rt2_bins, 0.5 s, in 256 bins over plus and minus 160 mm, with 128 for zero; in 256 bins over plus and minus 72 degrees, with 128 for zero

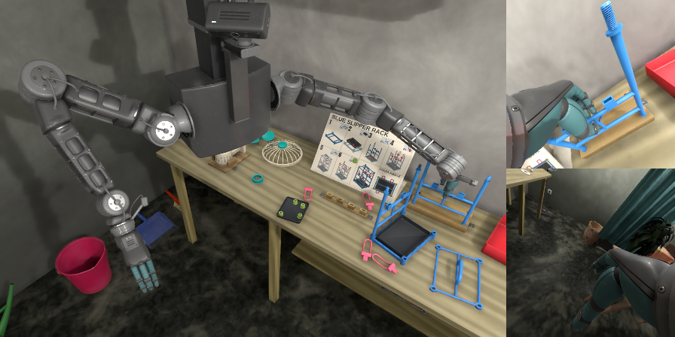R 288 -446 250, 0 0 -100, 100 0 0, 96, tips 15 -12 123, 21 106 124, 4 106 125, -13 107 122. L 540 681 148, 1 0 -100, 31 -95 0, 20, tips 15 -29 124, 23 -64 125, 6 -64 125, -10 -40 66. Base. Camera 945 -468 1078, -66 40 -63, 54 84 -3

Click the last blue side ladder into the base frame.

0 128 128 128 128 128 128 0 128 128 128 128 128 128 128 128 128 128 128 128 128 128 128 128 128 128 255 129 119 128 126 135 127 126 138 126 128 128 128 128 128 128
